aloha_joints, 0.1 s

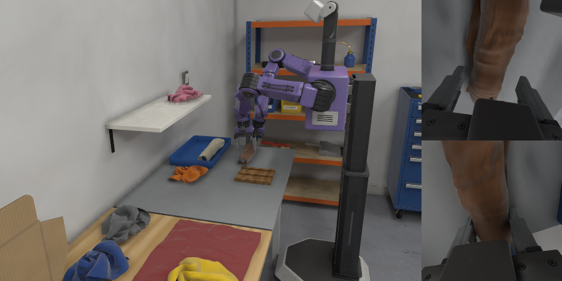R joints 115 26 30 120 -101 -45 21, 429 -162 34, 23 -1 -97, 97 -1 23, 51. L joints 102 4 53 88 -47 -67 -1, 433 -23 64, -12 0 -99, -99 0 12, 82. Torso joints 795. Base. Camera 57 1772 732, 29 -90 -32, -95 -30 -3
[1.783, 0.062, 0.926, 1.530, -0.818, -1.176, -0.025, 0.87, 2.010, 0.454, 0.529, 2.092, -1.759, -0.787, 0.369, 0.54, 0.795, 0.000, 0.000, 0.000]

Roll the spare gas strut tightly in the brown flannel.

[1.889, 0.025, 0.857, 1.701, -1.074, -0.997, 0.183, 0.87, 1.992, 0.456, 0.568, 1.962, -1.294, -0.807, -0.055, 0.49, 0.795, 0.000, 0.000, 0.000]
